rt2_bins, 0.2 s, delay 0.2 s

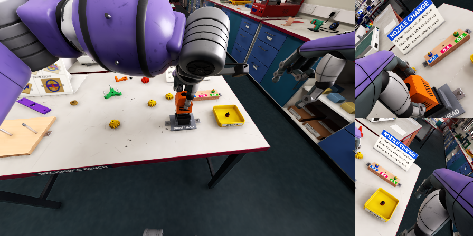R 466 -220 207, 9 2 -100, 97 24 9, 49, tips 15 3 124, 15 91 126, 6 44 74, -10 41 66. L 505 22 115, -1 9 -100, -97 -23 -1, 43, tips 15 -20 124, 24 -78 125, 6 -78 125, -10 -43 56. Camera 197 9 376, 66 8 -75, 12 -99 0

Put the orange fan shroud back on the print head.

0 128 128 128 128 128 128 123 128 128 128 128 128 128 128 128 128 128 128 128 128 128 120 128 127 128 179 127 136 134 129 123 130 128 124 130 128 127 127
